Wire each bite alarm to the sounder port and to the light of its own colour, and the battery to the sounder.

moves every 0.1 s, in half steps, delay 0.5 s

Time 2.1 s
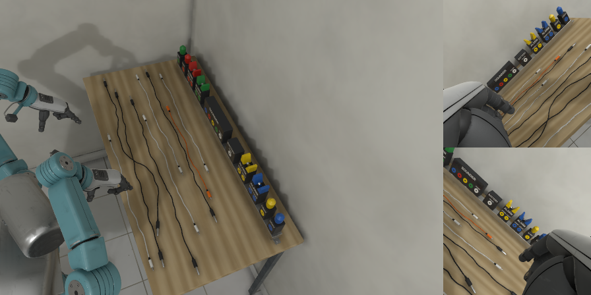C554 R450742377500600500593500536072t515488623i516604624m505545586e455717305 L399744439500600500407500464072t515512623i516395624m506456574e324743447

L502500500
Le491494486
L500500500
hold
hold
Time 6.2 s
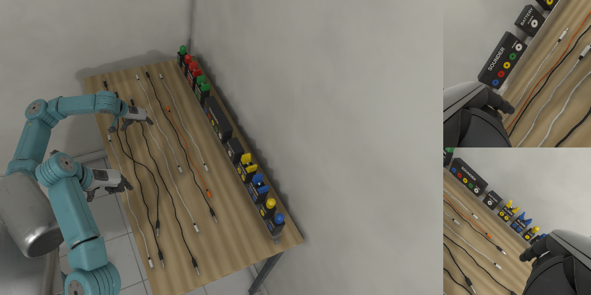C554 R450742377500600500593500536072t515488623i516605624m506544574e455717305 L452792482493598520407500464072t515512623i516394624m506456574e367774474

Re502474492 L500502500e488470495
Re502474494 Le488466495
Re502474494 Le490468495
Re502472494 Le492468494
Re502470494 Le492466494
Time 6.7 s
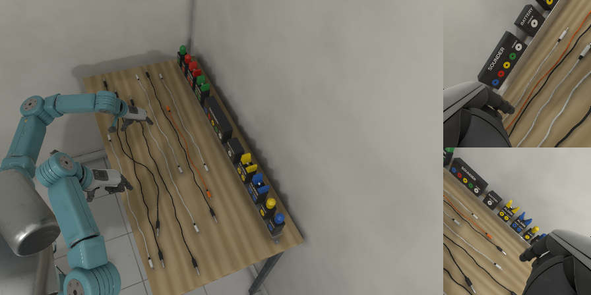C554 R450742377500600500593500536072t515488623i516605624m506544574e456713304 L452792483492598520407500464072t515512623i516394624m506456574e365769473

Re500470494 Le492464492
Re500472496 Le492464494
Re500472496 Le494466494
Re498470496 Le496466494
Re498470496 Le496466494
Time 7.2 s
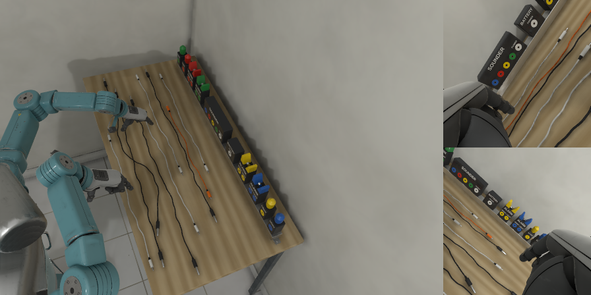C554 R450742377500600500593500536072t515488623i516605624m506544574e456706302 L452792482492598520407500465072t515512623i516394624m506456574e362760472

Re498474498 Le496470494
R500498500e500480498 L500498500e498476496
Re500484500 L500498500e498480496
Le498486496
R498498500
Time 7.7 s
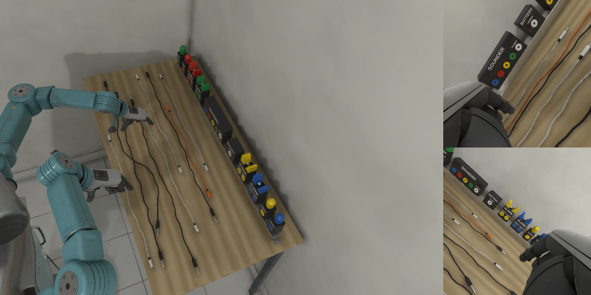C554 R450742377500600500593500536072t515488623i516605624m506544574e456698301 L452792482492598520407500464072t515512623i516394624m506456574e361751470

hold
hold
hold
hold
hold
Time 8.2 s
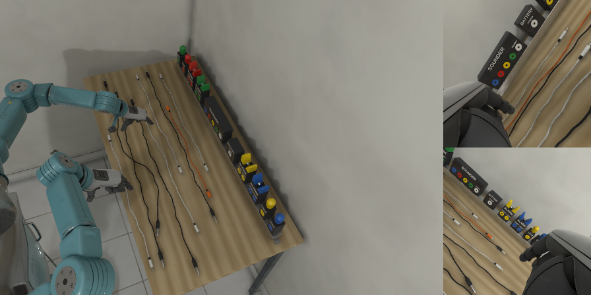C554 R450742377500600500593500536072t515488623i516605624m506544574e455693300 L452792483493598519407500465072t515512623i516394624m506456574e360745469

hold
hold
R498502502502502504500
R492506506505504510500
R485512511511506519500e506504498
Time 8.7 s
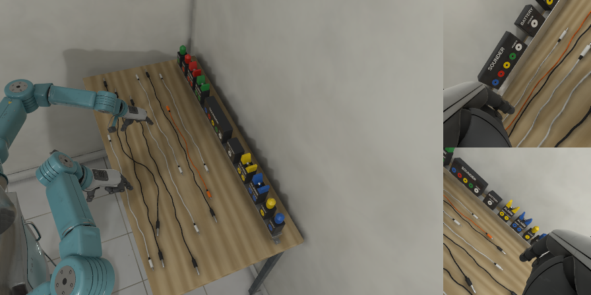C554 R450742377500600500593500536072t515488623i516605624m506544574e455692300 L452792483493598520407500465072t515512623i516394624m506456574e360745469

R473518518516510531500e510508495
R465520522521518543500e516516495
R458520529523524555500e520524495
R452514533526530565500e523528491
R446506537529538576500e525534490
R444492541527546587500e527538488
R451478547524554599500e529544488
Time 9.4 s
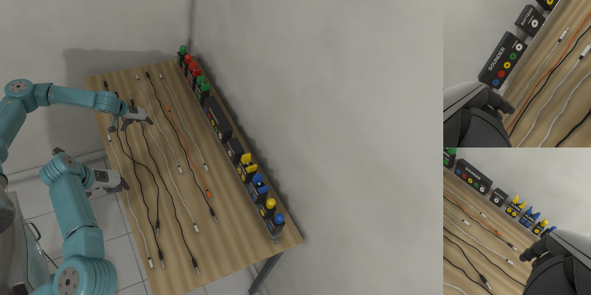C554 R446744380487599508594510532072t515488623i516605624m506544574e457694300 L452792483493598520407500464072t515512623i516394624m506456574e360744468

R461462550520562609500e529546486
R479450551515570619500e529552486
R505438552508574630500e529558484
R535434552500574640500e529562480
R569438548495576649500
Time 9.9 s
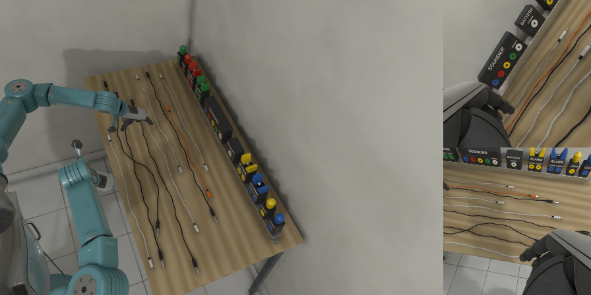C554 R431745390440569541578561513072t515488623i516605624m506544574e463701298 L452792482493598520407500465072t515512623i516394624m506456574e360745469

R600452538489576655500
R628472529487572661500
R653498517488570665500
R675526504492570669500
R690552487498572662500
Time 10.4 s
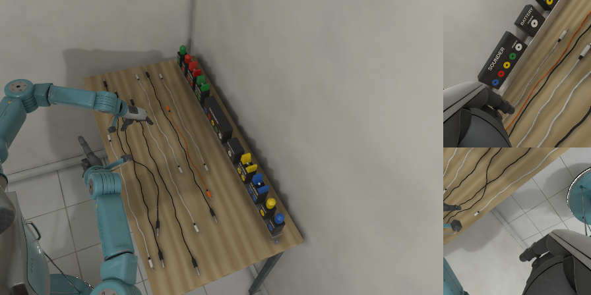C554 R427731404444497583494600499072t515488623i516605624m506544574e470715294 L452792483493598520407500465072t515512623i516394624m506456574e360744468

R698572466500578644500
R697586442501582620500
R688594421498584596500
R672600400491584579500
R644602385484580567500e501502482
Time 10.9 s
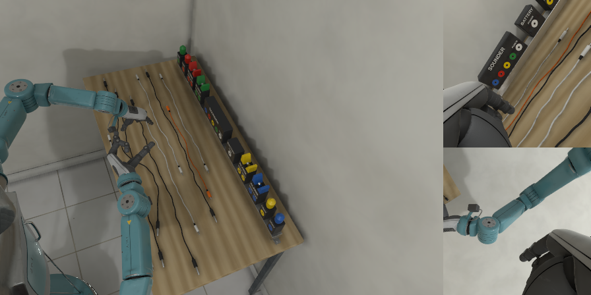C554 R468724412541495591409494540072t515488623i516605624m506544574e475732288 L452792483493598520407500465072t515512623i516394624m506456574e360744469

R611600375480574561500
R579598373479566557500
R553590379479560553500
R528582390479552549500
R510568403481544543500
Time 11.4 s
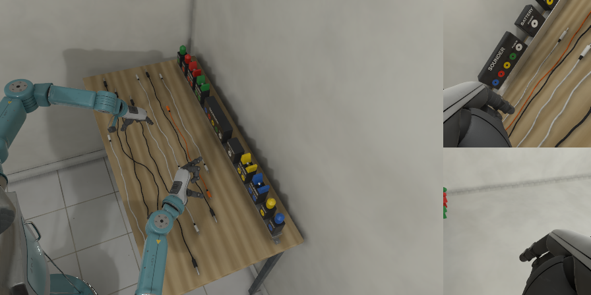C554 R519750394567558546501437578072t515488623i516605624m506544574e476740281 L452792483493598520407500465072t515512623i516394624m506456574e360744468

R499556418484536537500e500494492
R492544432486528533500
R491530446489522525500
R490522465493514518500
R495512480495508510500
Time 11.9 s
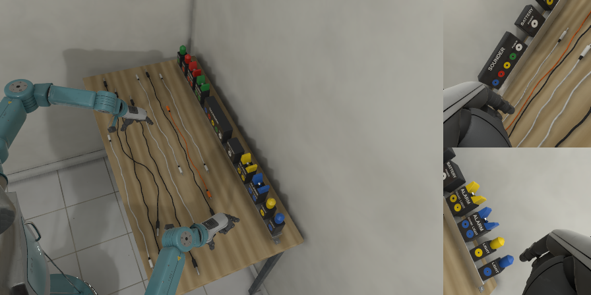C554 R537776360540592499571470564072t515488623i516605624m506544574e476741276 L452792483493598520407500465072t515512623i516394624m506456574e360745469

R498504492
hold
R500498500500500500500
hold
Rt500502501i500498501 L500498502t500498501i500502501
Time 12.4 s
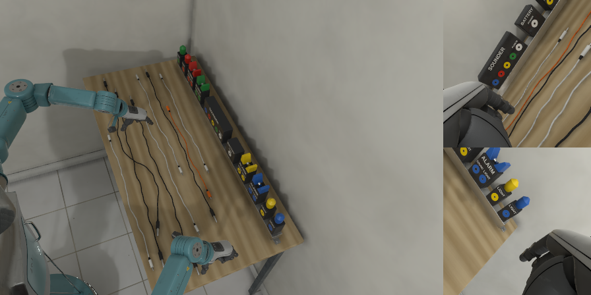C554 R534788343512598483589498546072t515488623i516605624m506544574e475741273 L452792483493598520407500464072t515512623i516394624m506456574e360744469

Rt500507501i499493501 L495494522t500493501i500507501
Rt500512501i500489501 L489488549500498500500t500488501i500511501
Rt500513501i500488501 L483482579500496500500t500487501i500512500
Rt500510500i500487492 L480478599500494500500t500490501i499513492
Rt500505499i500487487 L477478614500492500500t500495499i500514485e502488500
Rt500501497i501488483 L475480618500492500500t500499497i501512484e512488499
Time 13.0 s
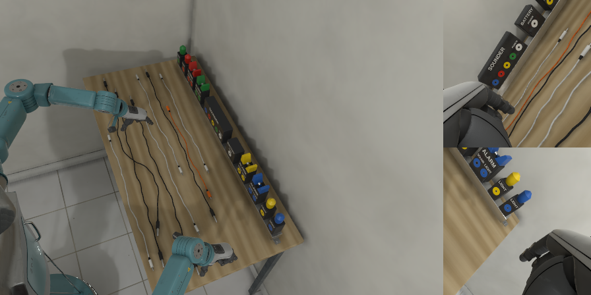C554 R534788341509598481589500545071t515488623i516605624m506544574e475741274 L452792483493598520407500465071t515512623i516395624m506456574e360744469

Rt500505494i501490489 L476488610500494500500t500495493i501510490
Rt500511486i501490495 L479498593502494500500t500490486i501510496
Rt500511484i501491499 L486508565502496500500t500489484i501509499
Rt501510488i501495500 L490514539t501490488i501505500
Rt501509494i501496500 L497512518t501491494i500504500
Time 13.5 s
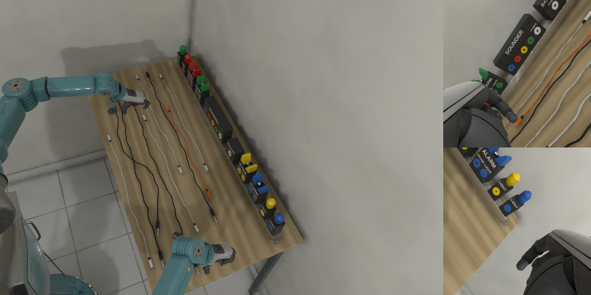C554 R534788342509598481589500545045t515504625i515583619m506544574e475741274 L448787504492598519408500461045t515497625i515417618m506456574e359743469

Rt501509498 L498506506t501490498i500502500
Rt500504499i500498500 Lt500498499i500502499
Lt500493497i501509496m500500498
Rt501502500 Lt500501500i500501500m500500501
Rt501503500 Lt501497500m500500501
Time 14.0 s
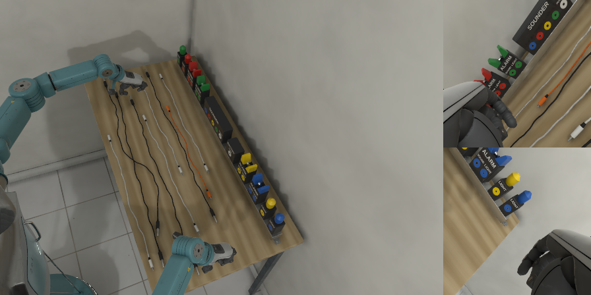C554 R534788342509598481589500545025t516516609i517569608m506544574e475741274 L443787525491598518410500457025t516484609i517431608m506456574e365743468

Rt500499500i500499500 Lt501497500i500501500m500500501 B501503500
Rt500502499i501496499m500500499 Lt501489497i502509496m500500497 B504512499
Rt500502500i499500500m500500501 Lt500499500i500500499m500500499 B507523498
R498500506500500500500t500504499i500498499m500500499 Li499495502m500500501 B511534497
Rt500501500i499502500m500500501 B514544496
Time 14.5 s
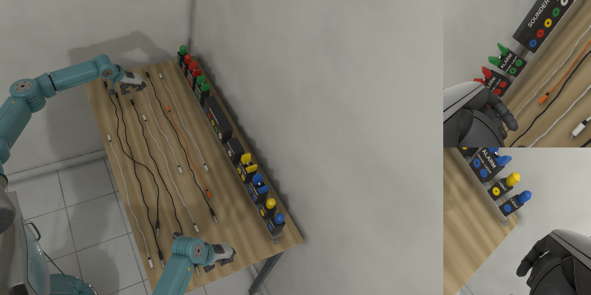C554 R534788341509598481589500545016t517524607i517567608m506544574e475741274 L443788526491598519410500457012t517474605i518438606m506456573e365743468

Ri500501500 B516551495
B518556494
B519560494
B519561494
B519560495
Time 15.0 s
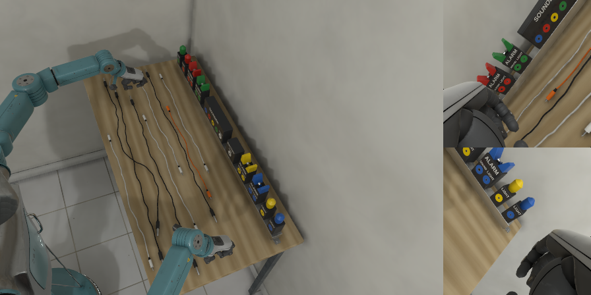C554 R533788350509598482590500544012t517527606i517565607m506543574e474741282 L443788534491598519410500457009t517471605i518437606m506456573e365743478

B518556495
B516551495
B513543496
B511534497
B508524498
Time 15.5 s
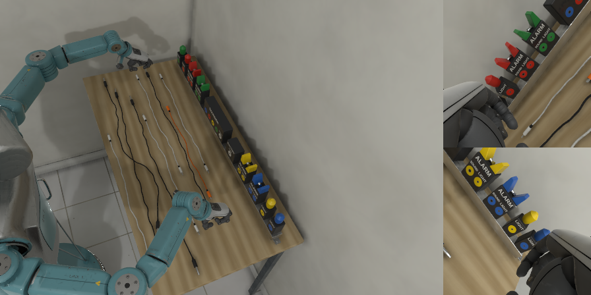C554 R532788379509598481591500542012t517527606i518566607m506543575e471741312 L446788565491598519409500459012t517472606i517434608m506456574e367743510

B504512499
hold
R500500496
hold
hold
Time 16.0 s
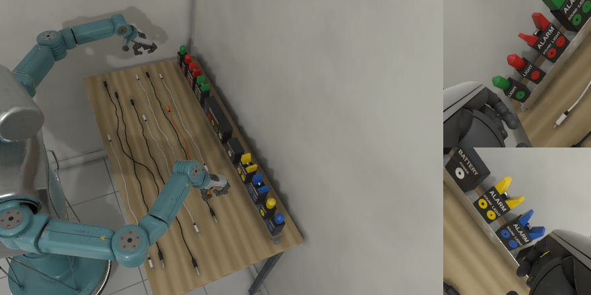C554 R531788404509598481591500541013t517527606i518566607m506543575e469741338 L448788592492598519408500461012t517472606i517434608m506456574e368743537

hold
hold
hold
hold
R500522500 L500522500
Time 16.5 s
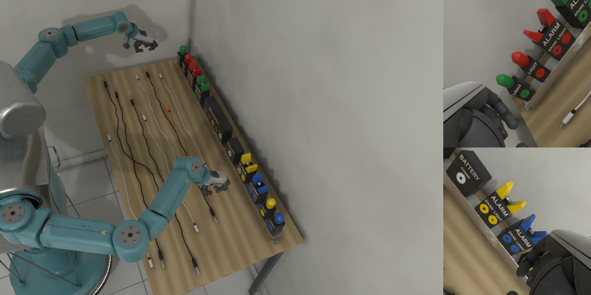C554 R531788406509598481591500541013t517527606i518566607m506543575e469741341 L448788594492598519408500461012t517472606i517434608m506456574e368743540

R502546498 L502546500
R504574496 L502574498500498500500
R504592496 L504592498
R502606498500502500500 L502606498500498500500
R502606498e495546514 L502608500
R502594498e495538514 L500594500
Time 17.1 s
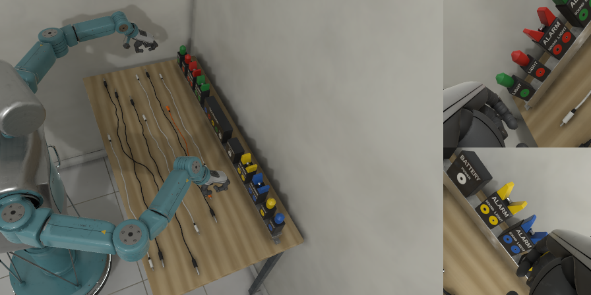C554 R531789407509598481591500541013t517527606i518566607m506543575e469742341 L448789594492598519408500461012t517472606i517434608m506456574e368744540

R500574498500500500500 L500574500
R498552500 L500550500
R500534500t500502500i500498500 L500532500t500498500i500503500
R500522500t500505500i500495500 L500524500t500495500i500505500
R500518500 L500520500
